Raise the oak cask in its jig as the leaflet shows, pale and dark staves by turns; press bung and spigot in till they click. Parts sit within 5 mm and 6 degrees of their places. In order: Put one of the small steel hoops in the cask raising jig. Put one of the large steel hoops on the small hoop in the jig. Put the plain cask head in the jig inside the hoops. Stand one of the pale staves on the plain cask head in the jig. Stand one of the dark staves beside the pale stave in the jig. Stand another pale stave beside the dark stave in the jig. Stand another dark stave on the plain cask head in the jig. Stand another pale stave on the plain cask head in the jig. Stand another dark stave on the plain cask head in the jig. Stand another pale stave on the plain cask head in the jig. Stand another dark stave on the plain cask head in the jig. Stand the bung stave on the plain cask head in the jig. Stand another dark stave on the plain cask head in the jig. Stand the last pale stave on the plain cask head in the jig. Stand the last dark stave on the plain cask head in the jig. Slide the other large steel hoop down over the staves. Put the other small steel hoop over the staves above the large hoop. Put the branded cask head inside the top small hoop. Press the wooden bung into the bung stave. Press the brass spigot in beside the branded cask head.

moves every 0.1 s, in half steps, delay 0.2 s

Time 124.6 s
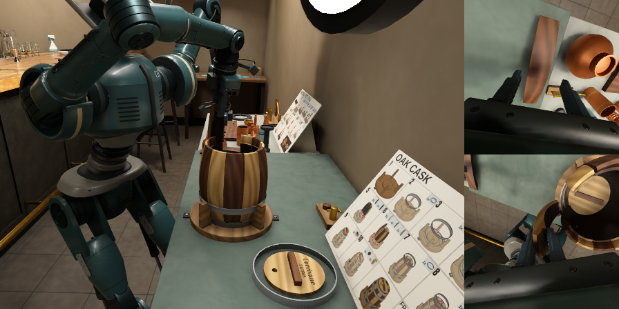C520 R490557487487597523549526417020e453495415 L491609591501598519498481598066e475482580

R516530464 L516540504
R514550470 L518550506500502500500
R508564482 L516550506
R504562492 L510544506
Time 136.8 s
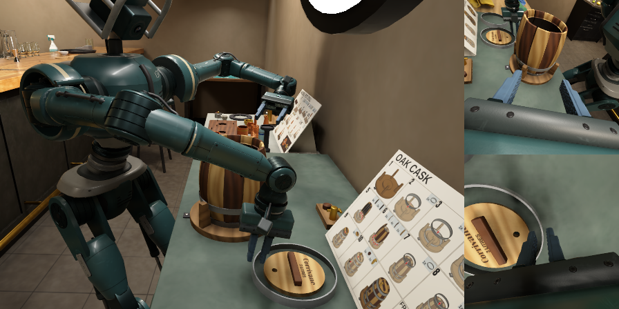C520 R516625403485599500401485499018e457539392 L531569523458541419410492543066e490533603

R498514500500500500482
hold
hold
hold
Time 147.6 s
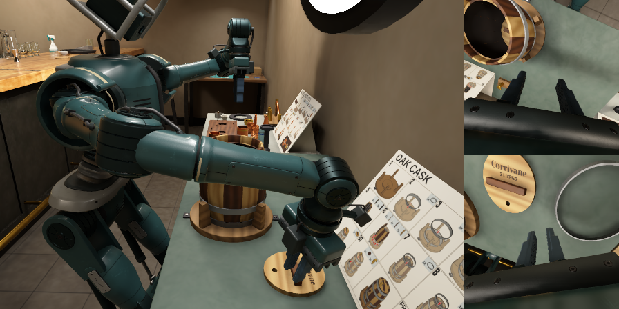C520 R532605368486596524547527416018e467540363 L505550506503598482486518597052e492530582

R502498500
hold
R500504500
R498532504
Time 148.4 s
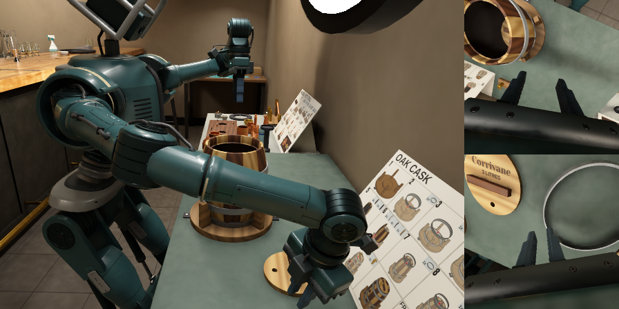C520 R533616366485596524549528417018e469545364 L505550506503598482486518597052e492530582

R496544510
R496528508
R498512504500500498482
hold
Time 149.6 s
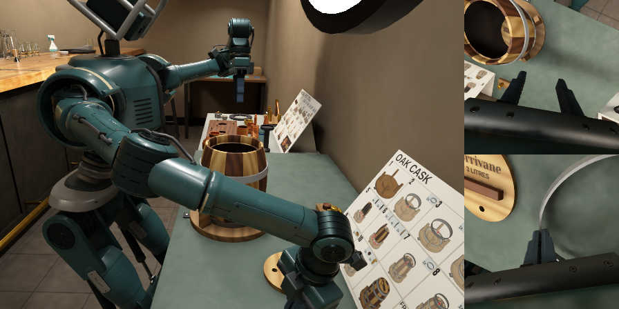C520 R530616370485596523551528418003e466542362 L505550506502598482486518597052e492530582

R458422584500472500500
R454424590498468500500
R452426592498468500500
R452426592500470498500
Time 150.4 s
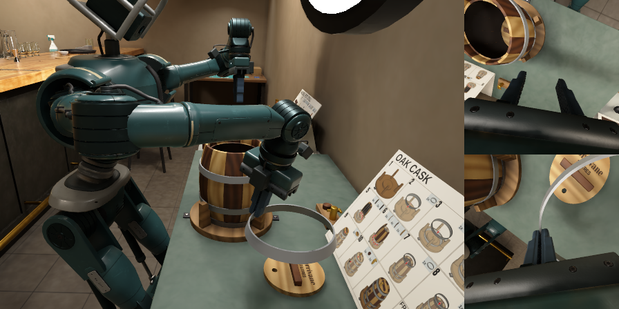C520 R512584405479597515579526444003e459526359 L505550506502598482486518597052e492530582

R454428592500470500500
R451434594500468500500
R451442600500468500500
R449458604500468502500
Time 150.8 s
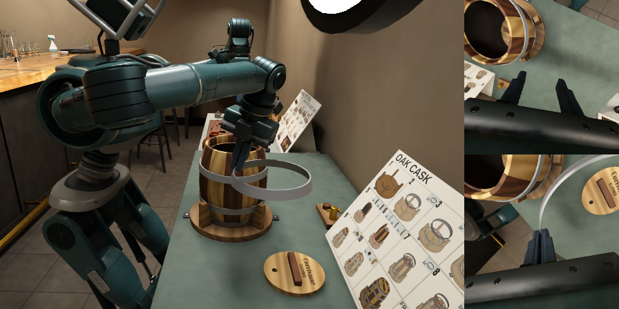C520 R501568425476597508590525464003e464517366 L505550506502598482486518597052e492530582

R445472608500468502500
R445490610502470502500e544470572
R449504600502474502500e542478572
R462520576502480502500e536492558
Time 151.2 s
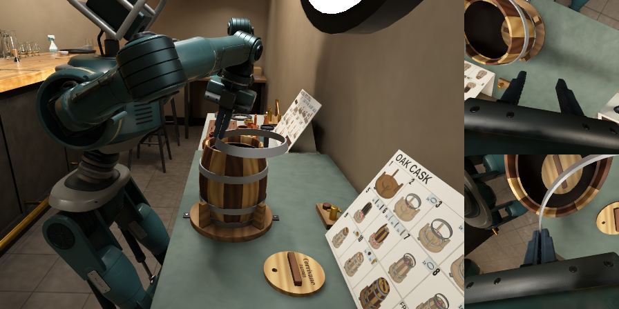C520 R489559448474596502596526487003e474509380 L505550506502598482486518597052e492530582

R476530550502488500500
R490522524502494500500
hold
R502500500
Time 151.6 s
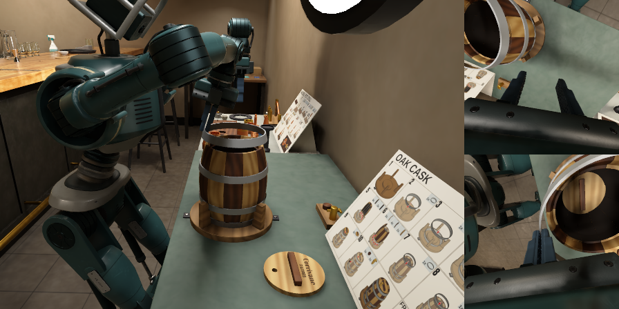C520 R481564462472596499596528501003e480509390 L505550506503598482486518597052e492530582

hold
L502504506
R504510498500500496500 L510520534
R508522498502500494500 L520536566
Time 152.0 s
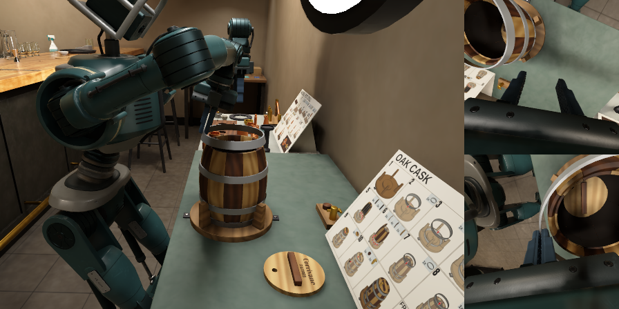C520 R481565462472596499596528501003e480509390 L505550506503598482486518597052e492530583

R506524498 L524542576
R502520500 L520536566
R500514500 L512520538
R500510500500500500510 L504506514
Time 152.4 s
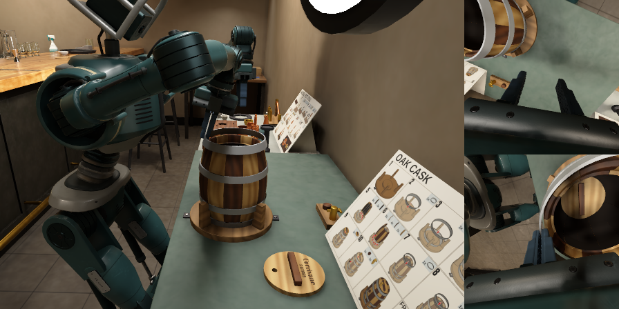C520 R482569462474596500596526501003e481512389 L509558520502598482485518597052e482536594

hold
R502494498500500498528
R516464492
R534438480
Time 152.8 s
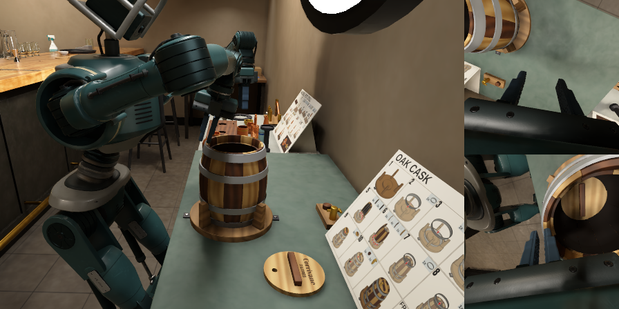C520 R482570462474597500597526501022e481512388 L510559523503598482486518597052e481537595

R558452448500500496500
R578482418500500492500e472506454
R589502402500500490500e472514450
R587510402500500488500e478522456 L500500498
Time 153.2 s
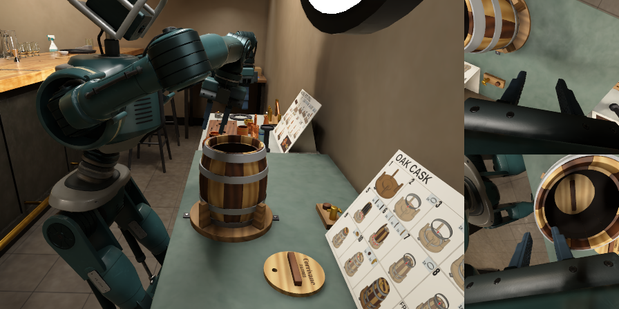C520 R495561451477597501597523501034e476511382 L510560523503598482486518597052e481537595

R585528406498500488500e482528460
R580548410498500488500e488532468
R574570418498500488500
R568588426500500488500
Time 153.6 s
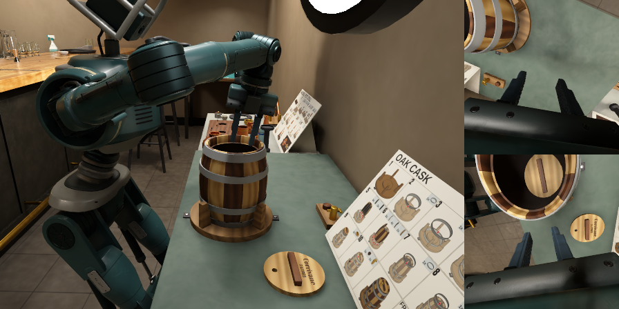C520 R514566431485599500599515501034e472517374 L510559523503598482486518597052e481537595

R562596432500500490500
R560598436498500490500
R560600436498500488500
R558596438500500488500
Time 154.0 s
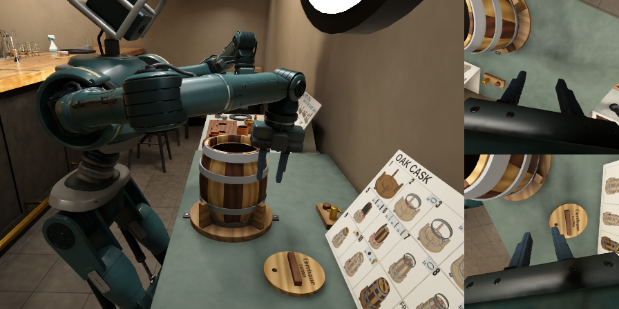C520 R526584417492600500600508501034e472527369 L510560523503598482486518597052e481537595

R550584446500500490500e506536500
R538566458500500492500e508524504
R522538478500500494500
hold
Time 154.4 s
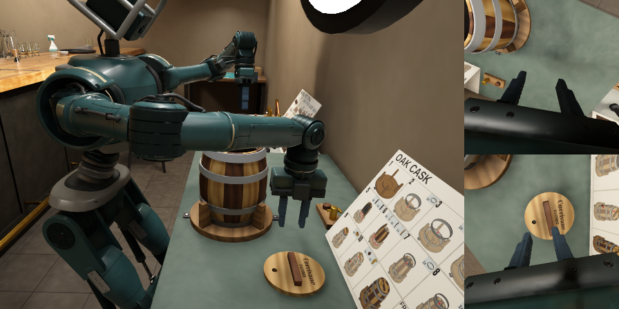C520 R539605403499600500600501501034e473535369 L510560523503598482485518597052e481537595

R502500500
hold
R500504502
R500532502
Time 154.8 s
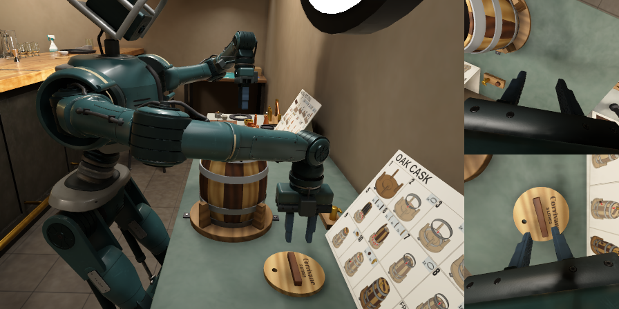C520 R540606403501600500600499501034e474536369 L510560523503598482485518597052e481537595

R500562502
R500572502
R500564500
R500556500
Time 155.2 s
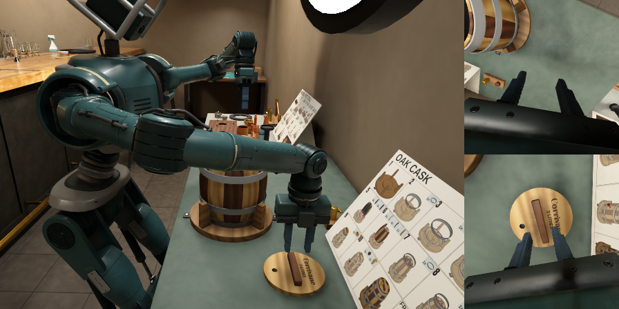C520 R540617403500600500600500501034e475541370 L510560523503598482485518597052e481537595

R500546500
R500528500
R500514500498500500466
hold
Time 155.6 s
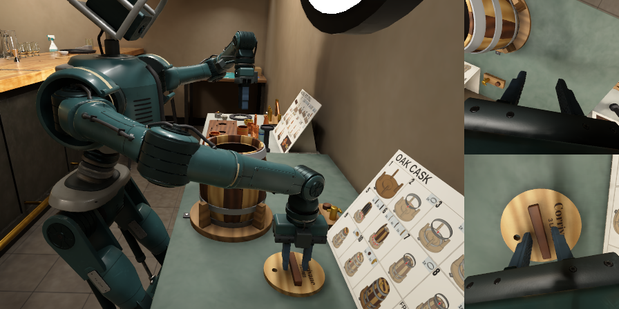C520 R540627403500600500600500501034e476546372 L510560523503598482486518597052e481537595

R500500500500500500500
hold
hold
hold
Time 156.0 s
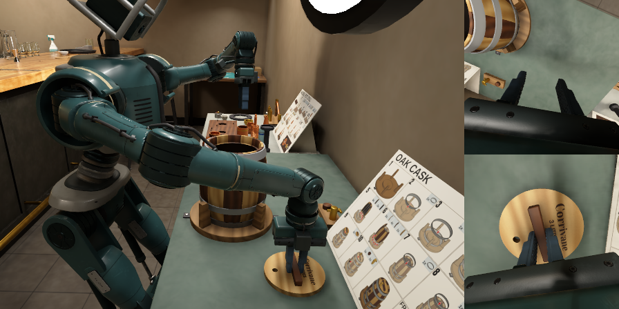C520 R540627403500600500600500501015e476546372 L510560523503598482486518597052e481537595

R500494500
R498464502
R498428504
R494406514
R488398526
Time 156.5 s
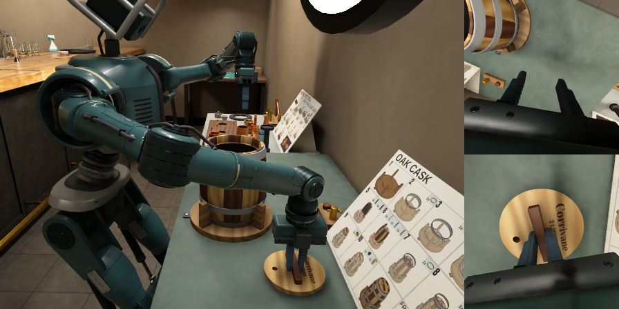C520 R539622403501600500600499501015e475542370 L510560523503598482485518597052e481537595

R482390540e490444496
R476386550e496442504
R474384554e498442510
R474382556
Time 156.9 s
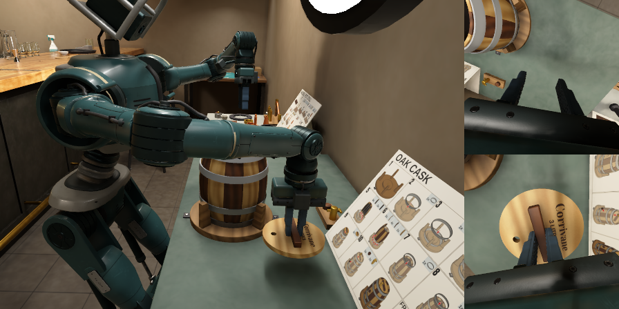C520 R536599410501600500600499501015e473531369 L510560523503598482485518597052e481537595

R474384556
R474386556
R472390562
R468400570
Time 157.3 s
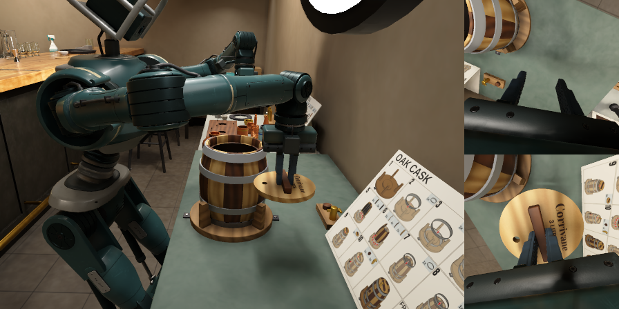C520 R530573422501600500600499501015e473519373 L510560523503598482485518597052e481537595

R460426590
R453460606e516462550
R449496612e522472554
R451520608e526486554
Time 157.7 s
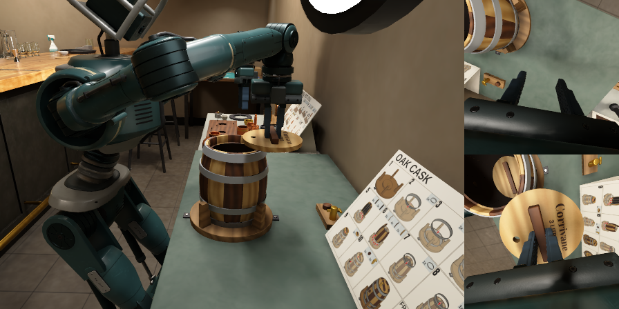C520 R522554439501600500600499501015e476509383 L510560523503598482486518597052e481537595

R462530586
R474530560
R486518530
R496506508
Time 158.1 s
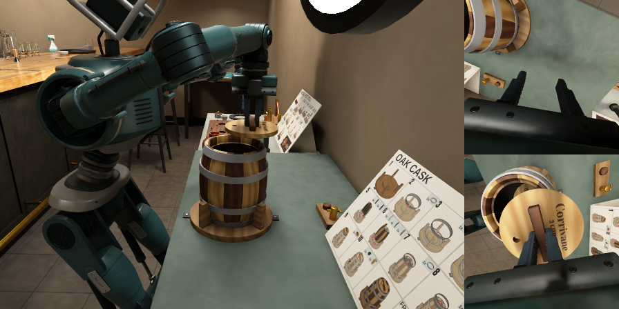C520 R512559462500600499600500501015e481508393 L510560523503598482486518597052e481537595

hold
hold
R484508498
R468516498502500500500
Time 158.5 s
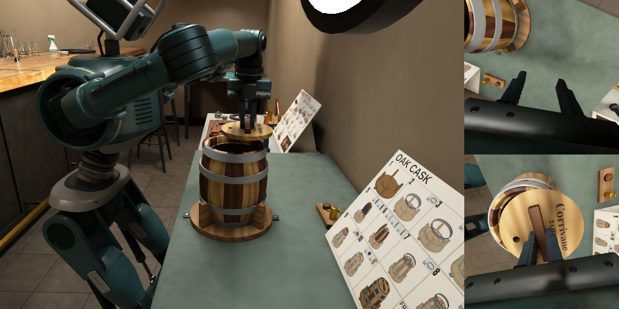C520 R511560463500600500600500501015e481508394 L510560523503598482486518597052e481537595

R462516498
R468516498
R480530500
R494544500
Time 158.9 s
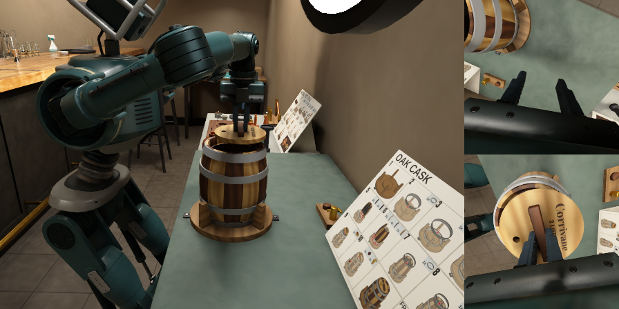C520 R505563462501600501600499501015e480509390 L510560523503598482486518597052e481537595

R502544500
R502534500
R500520500
R500510500500500500519
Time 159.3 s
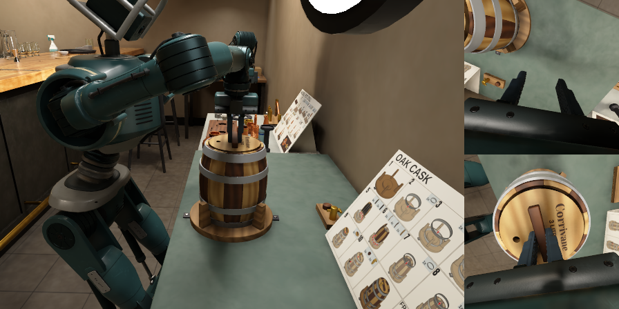C520 R503573462500600501600500501015e482513390 L510560523503598482485518597052e481537595

hold
hold
R498504498
R498496498
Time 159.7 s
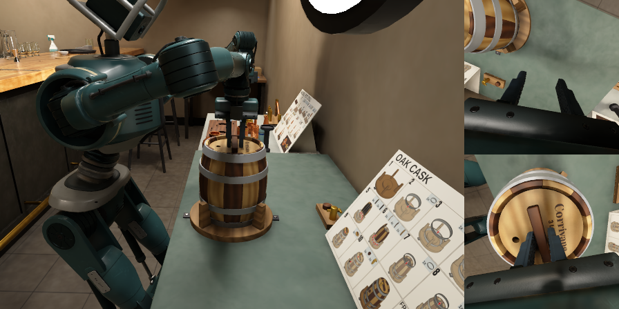C520 R504574462500600501600500501031e482513390 L510560523503598482486518597052e481537595

R498456498e488474502
R498412500
R498398502
R498410500
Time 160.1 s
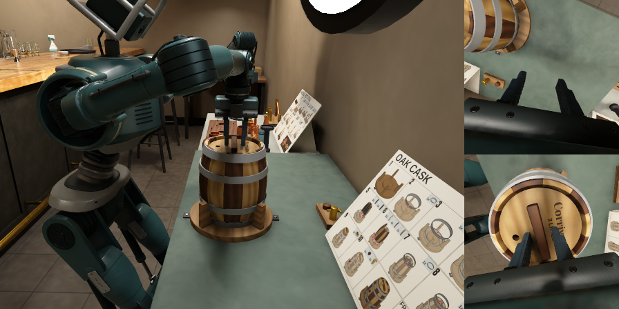C520 R503567462500600501600500501034e480509390 L510560523503598482486518597052e481537595

R500446500
R500484500
hold
hold
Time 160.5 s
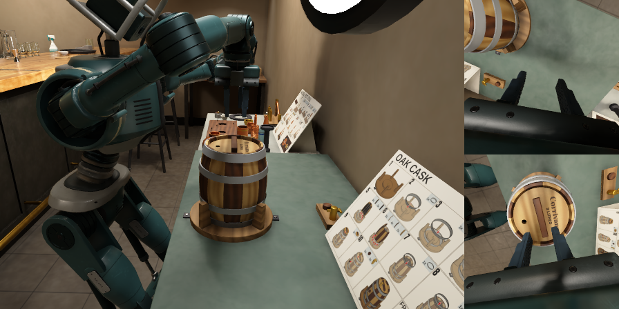C520 R503551462500600501600500501034e477504391 L510560523503598482485518597052e481537595

B498501496
R500500500 B492505484
B483510468
B476515453
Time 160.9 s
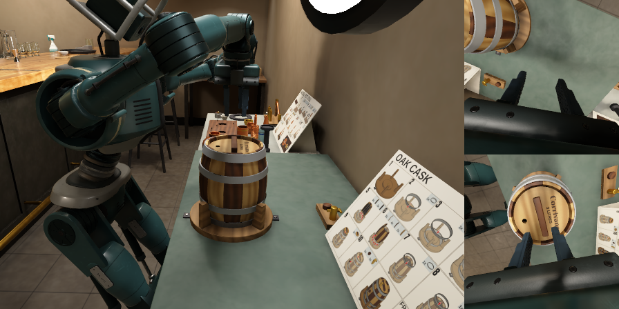C520 R501552461500600501600500497034e474504391 L510560521502598482489518598052e482537594

B470518442
B466521434
B465522432
B468520437
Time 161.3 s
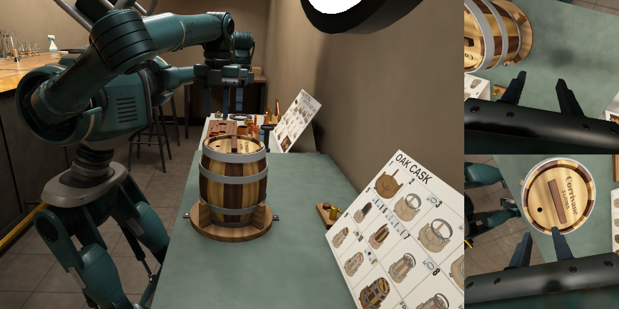C520 R483551455500600501598500479034e447504391 L503560513499598482507518598052e489537590

B471518443
B477514454
B485509470
B494504486
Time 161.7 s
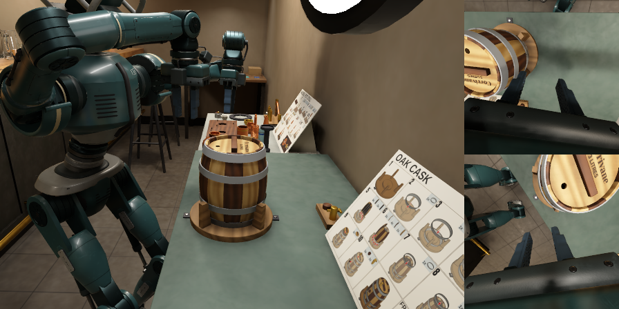C520 R467551453501600501593499464034e419504396 L496559507496598483522518596052e496537585

hold
hold
hold
hold
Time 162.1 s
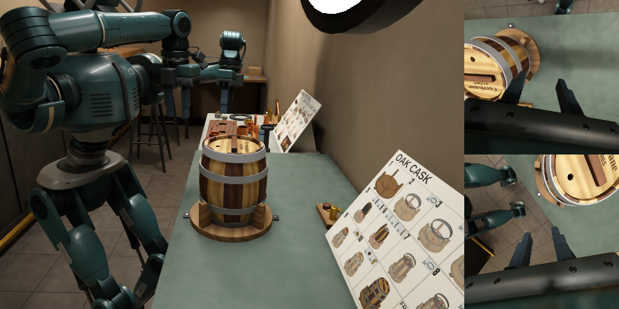C520 R467552453501600501593500463034e416504397 L496560506496598483524518596052e497537584

hold
hold
R488486480 L522516492494480502492
R474468458 L546532482486460506500
R466458440 L562542474482446508500
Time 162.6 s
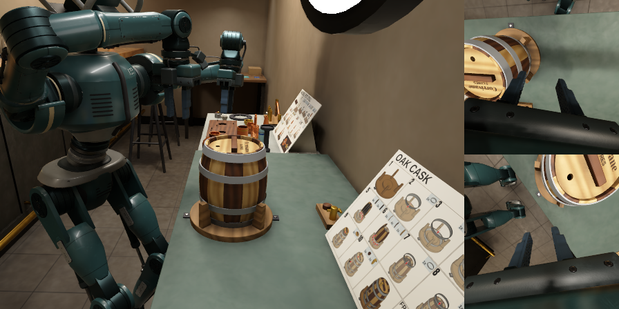C520 R466551452500600501593500463034e414504396 L497560506496598482522519596052e496538584

R462454434 L570546472480440508500
R468460444 L572548472478438508500
R476470458 L576550474476436508500
R488484478 L576548476478436508500
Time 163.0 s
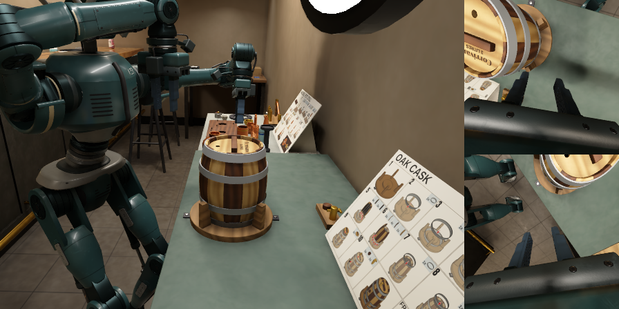C520 R459542439501600501593499462034e403504389 L511569500500595468481532593044e495543588

R496494494 L576548474478436508500
L576548472476438510500
L576548472474440514500e502516494
L574548472470442518500e502520492
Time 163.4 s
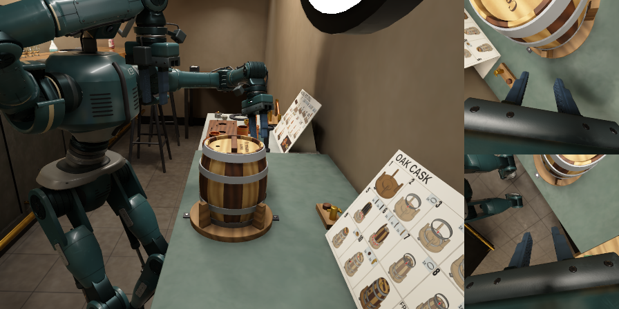C520 R457539435501600501593500463034e401504388 L527580495513588455439543566044e494549588

L572546472468444522500
L572548472466446524500
L574546472464448526500
L572544474462452526500
